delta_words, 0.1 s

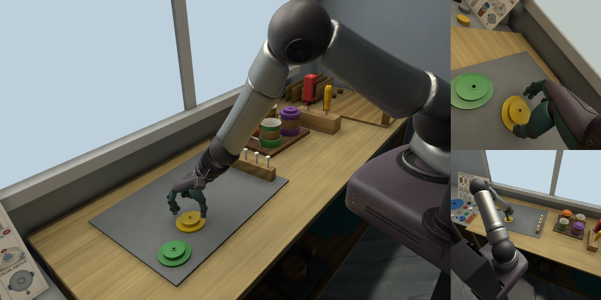R -133 594 716, 0 100 0, -94 0 33, 67, tips 15 5 124, 24 88 125, 6 88 125, -10 40 66, -22 39 60. Base. Camera 645, -3 49 87, 100 5 0

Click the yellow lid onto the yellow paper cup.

R down 18 away 1 tipaway 0 close 8t500505500i500495500m500495500r500500499l500500500 B500500500
